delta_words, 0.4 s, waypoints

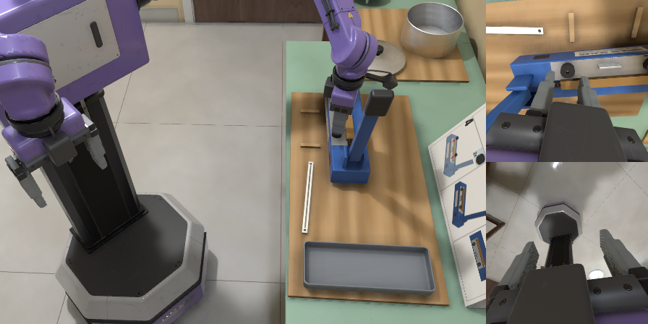R -280 586 449, 0 100 0, -74 0 -67, 94. L 203 839 794, 0 100 0, 32 0 95, 36. Base. Camera 957, -2 78 63, 100 3 0

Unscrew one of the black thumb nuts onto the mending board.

R left 1 L right 3 down 8 away 5 tipaway 0 B500500500
